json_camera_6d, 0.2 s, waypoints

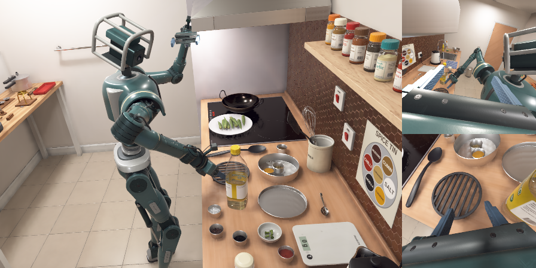R 81 167 1344, 64 43 64, 52 38 -77, 70. L -80 -442 1515, -6 56 -83, -99 6 11, 110. Base. Camera 1805, -9 -87 -49
{"right": {"position": [0.081, 0.167, 1.344], "rotation": [0.570, -0.821, -0.021, 0.520, 0.380, -0.765], "gripper": 0.070}, "left": {"position": [-0.080, -0.442, 1.515], "rotation": [-0.106, -0.829, -0.550, -0.993, 0.056, 0.108], "gripper": 0.110}, "base": [0.000, 0.000, 0.000]}

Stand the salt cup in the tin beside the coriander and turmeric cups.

{"right": {"position": [0.045, 0.190, 1.305], "rotation": [0.522, -0.852, 0.035, 0.611, 0.345, -0.713], "gripper": 0.070}, "left": {"position": [-0.081, -0.442, 1.515], "rotation": [-0.106, -0.829, -0.550, -0.993, 0.054, 0.109], "gripper": 0.110}, "base": [0.000, 0.000, 0.000]}
